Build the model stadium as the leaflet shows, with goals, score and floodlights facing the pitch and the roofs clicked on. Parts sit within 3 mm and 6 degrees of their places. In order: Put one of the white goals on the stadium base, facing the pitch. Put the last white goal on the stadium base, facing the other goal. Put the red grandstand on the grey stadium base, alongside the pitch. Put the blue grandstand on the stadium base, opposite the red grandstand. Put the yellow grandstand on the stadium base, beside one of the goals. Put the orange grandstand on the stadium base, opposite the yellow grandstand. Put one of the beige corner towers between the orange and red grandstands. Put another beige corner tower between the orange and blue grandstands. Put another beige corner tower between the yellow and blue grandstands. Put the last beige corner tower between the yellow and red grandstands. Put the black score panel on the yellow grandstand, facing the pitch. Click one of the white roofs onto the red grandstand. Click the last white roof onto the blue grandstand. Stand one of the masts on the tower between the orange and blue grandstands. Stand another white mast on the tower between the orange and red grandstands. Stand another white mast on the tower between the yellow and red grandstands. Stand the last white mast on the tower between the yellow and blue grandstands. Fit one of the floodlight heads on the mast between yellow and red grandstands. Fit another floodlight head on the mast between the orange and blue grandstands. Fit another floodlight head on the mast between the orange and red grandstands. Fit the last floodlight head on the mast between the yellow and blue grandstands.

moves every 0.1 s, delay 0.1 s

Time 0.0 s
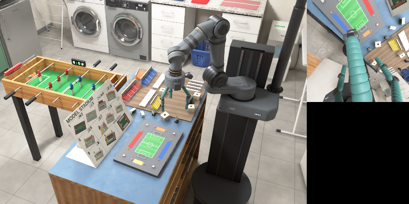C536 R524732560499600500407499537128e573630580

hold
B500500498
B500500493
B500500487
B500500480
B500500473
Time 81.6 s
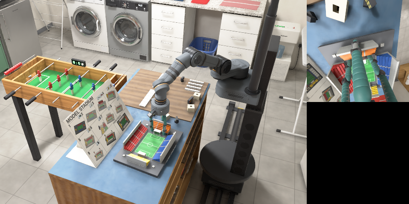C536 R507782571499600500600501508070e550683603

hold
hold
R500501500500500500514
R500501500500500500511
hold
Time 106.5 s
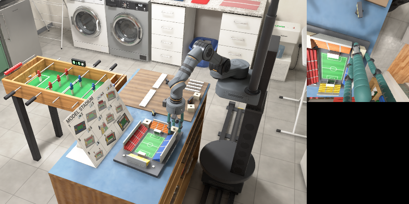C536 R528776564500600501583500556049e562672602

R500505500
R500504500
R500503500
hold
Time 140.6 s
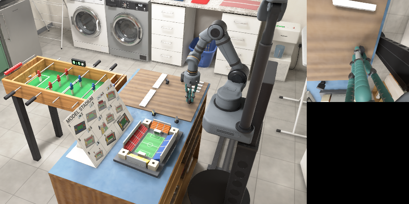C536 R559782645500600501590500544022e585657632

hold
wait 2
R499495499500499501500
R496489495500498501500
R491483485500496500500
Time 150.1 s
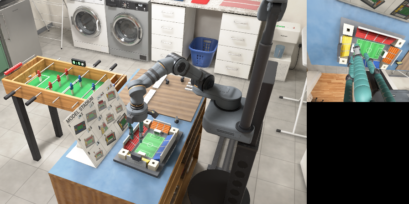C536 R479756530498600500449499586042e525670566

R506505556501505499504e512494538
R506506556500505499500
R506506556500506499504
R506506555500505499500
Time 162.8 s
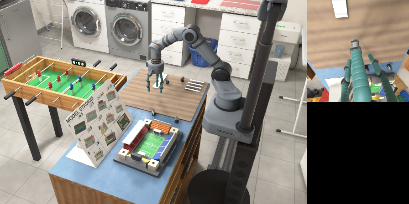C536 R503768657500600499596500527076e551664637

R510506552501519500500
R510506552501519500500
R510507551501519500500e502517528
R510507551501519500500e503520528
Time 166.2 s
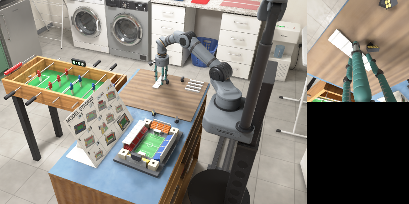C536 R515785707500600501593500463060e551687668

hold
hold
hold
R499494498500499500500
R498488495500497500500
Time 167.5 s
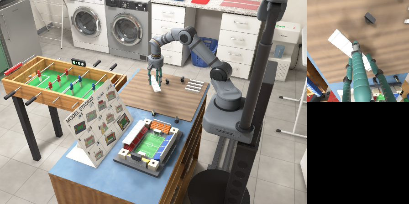C536 R503772679500600502595500531060e548674651

R488491447499469499500e497488472
R490492447499469499500
R493493447499469499500
R495493447499470500500
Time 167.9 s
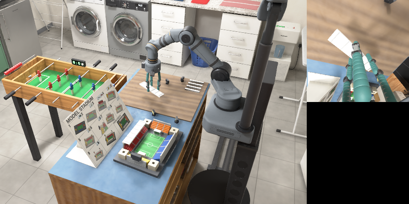C536 R498769656500600502570499571060e547668639

R496494446499472500500
R498494446499472499500
R501495446499473499500
R503495446499474500500
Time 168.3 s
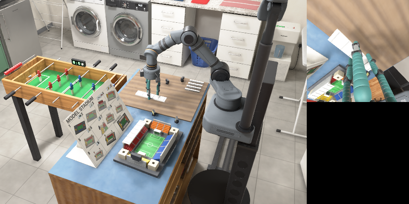C536 R496766633500600501534499594060e547663627

R504495446500475500500
R505496446500475499500
R505496446499475499500
R506497447499476499500
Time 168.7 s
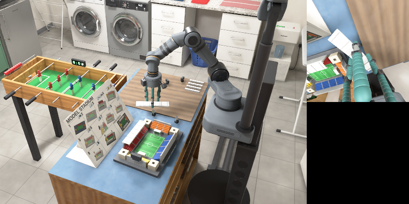C536 R498764610499600502496498600060e548660615

R508497447499477500500
R510497446500478500500e502500476
R510497446500478499500
R511497447499478499500
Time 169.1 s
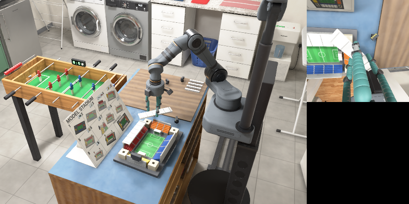C536 R500763589499600501466498594060e549658604

R511498448499478500500
R512499447499478500500
R512499447499479500500
R512499447500479500500
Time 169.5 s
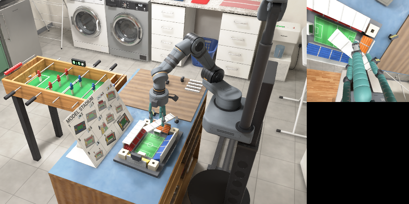C536 R506762563499600501434499575060e549658593

R512500448500479500500
R512502450499480500500
R510505457499483500500
R508507467499487500500
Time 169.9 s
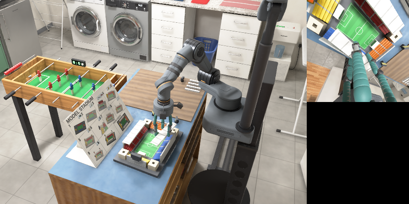C536 R511762541499600501414499552060e547660580

R505507481499493500500
R502506492499497500500
hold
R500501500
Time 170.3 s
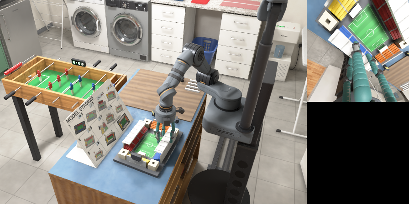C536 R513765534499600500410499543060e546662573

hold
R500500500
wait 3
R500501500
R500502499
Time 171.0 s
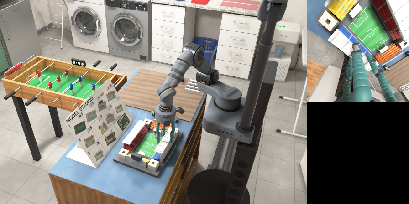C536 R512765534499600500410499543060e546662573

R500503499
R500504498
R500505499
R500505500
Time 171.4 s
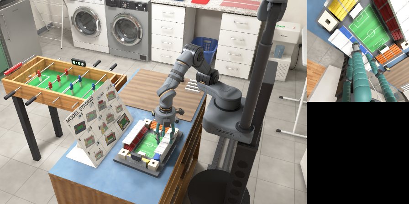C536 R512767533499600500410499543060e545663573

R500505500
R500504500
R500504500
R500504500e501506500
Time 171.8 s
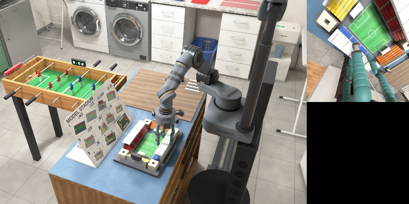C536 R512769533499600500410499543060e545664572

R500503500e502506501
Re500501500
hold
hold
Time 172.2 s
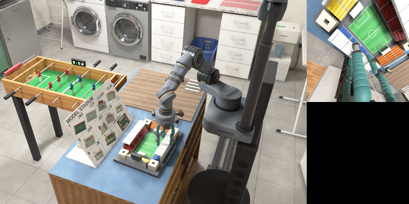C536 R512770533499600500410499543060e545665572

hold
R500500500
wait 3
R500500500500500500514
R500500500500500500510
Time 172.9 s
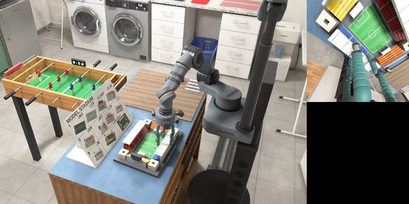C536 R512770533499600500410499543060e545665572

hold
hold
hold
hold
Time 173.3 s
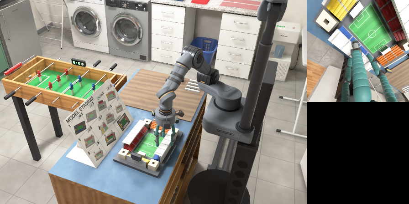C536 R512770533499600500410499543070e545665572

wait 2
R500495501
R501490505499502500500
R502485515498506500500
R503482527497511500496
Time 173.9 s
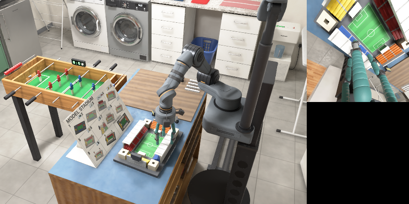C536 R513767535499600499411500545070e546663574

R505484540496516501500
R506489549495520501494
R507493554495523501500
R507495555495523501497
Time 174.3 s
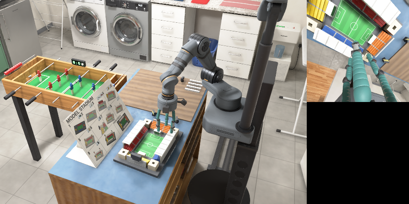C536 R515761553496600493425502566064e554657589

R508497555495523501500
R509498555495524501497
R509498555495524501500
R509498555495524502497
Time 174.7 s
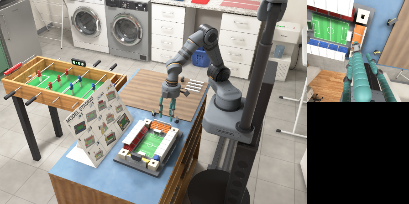C536 R519760577490599487453507588058e567651605

R510499555495524502500
R511500555494524503496
R512500554494524503500
R514500553495525503497
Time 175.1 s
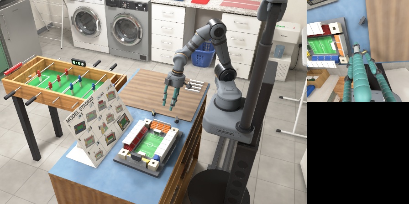C536 R523759601480596483486515598052e580649617

R515501553495525503500
R515502552494525503497
R516502552494525503500
R517502551494525503497e522505513
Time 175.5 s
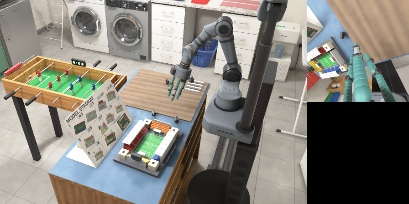C536 R530760623469594483522524594047e591648624

R520503550494525504500
R521503548494525504496
R522503547494524505500e517501515
R523504546494524505496e513501518
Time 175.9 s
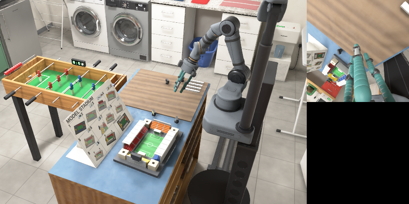C536 R539761644458590487553535577040e600650630

R524505546493525505500e514503519
R525505545493525505497e514505520
R527505543493524505500e515505520
R528506542494524506497e515506521
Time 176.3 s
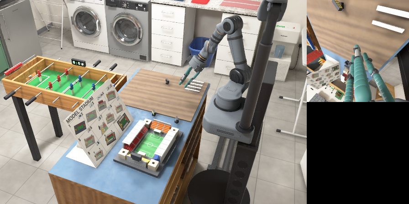C536 R550763664448585495573548549034e607652638

R529507542494525506500e516507522
R530507541494525506496e517508522
R531507541494524507500e519510524
R532509540494524508497e520512526
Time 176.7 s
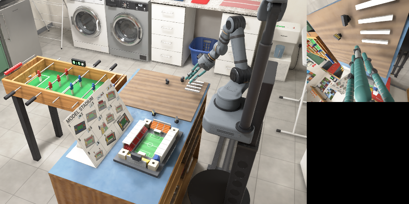C536 R563766682440580507579559516028e614655648

R533511540494524508500e521514526
R532512538494523508500e522516525
R528514532495520507500e520517524
R522515525497515505500e516517520
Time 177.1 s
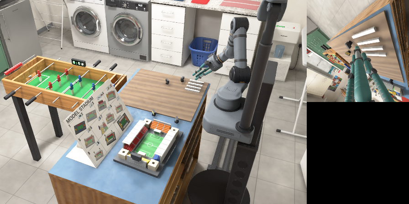C536 R577771698435573521571568483025e623661659

R513513515498509503500e509512515
R506509507499505501497e504508508
hold
R500501500
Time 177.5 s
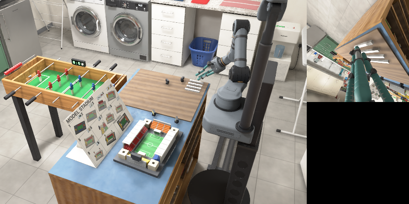C536 R582776704434571526565571473023e628667666

hold
hold
hold
R501502499
R502505499
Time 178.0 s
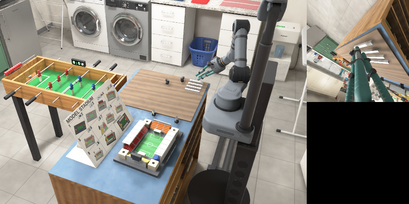C536 R582776704435571527565571473022e628667666

R502509500
R502512501
R502513500
R501513500
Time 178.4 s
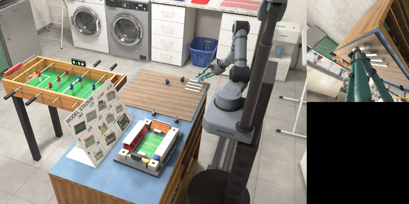C536 R583780704434571526565571473022e629670669

R500510500
R500506500
R500503500
hold
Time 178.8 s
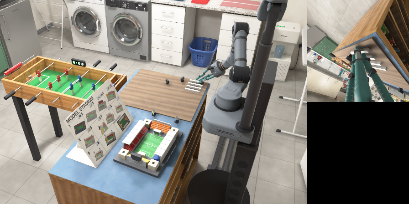C536 R583783704434571527565571473022e630673672

hold
hold
R500501499500500500487
hold
hold
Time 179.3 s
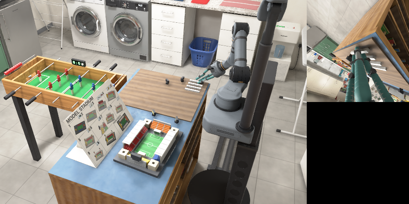C536 R583783704434570527565571473022e630674672

hold
hold
hold
hold
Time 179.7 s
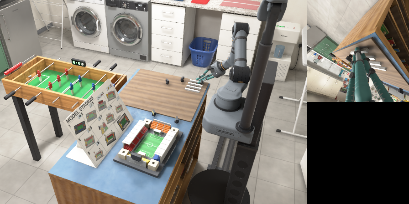C536 R583784703434570527565571473015e630674672

R499500500
hold
hold
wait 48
R499495500
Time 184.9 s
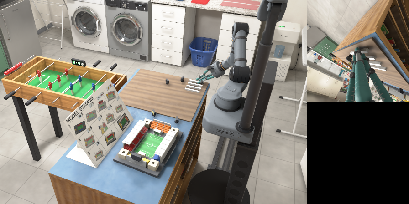C536 R583784703434571527565571473015e629674672

R496489498498499499500
R486482493493498498500
R476478489489497496500
R466477483484495494500
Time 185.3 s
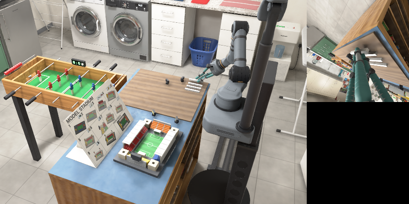C536 R580779702435572523566569471015e626669669

R461478477481494493500
R462480471481494491500
R465481467482494490500
R468481462482495489500
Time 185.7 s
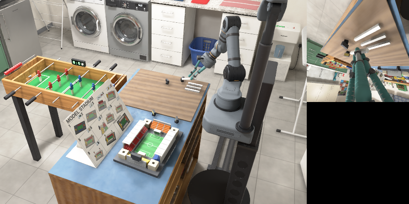C536 R567771695441581502574555462015e610659662

R471482458483495488500
R475483457485495488500
R478483456486496488500
R482486460488496489500
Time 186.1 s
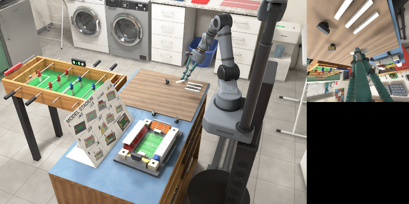C536 R554763679456587479584532457015e596655655

R485489466490497491500
R490492477493498494500
R495496488496498496500
R498498495
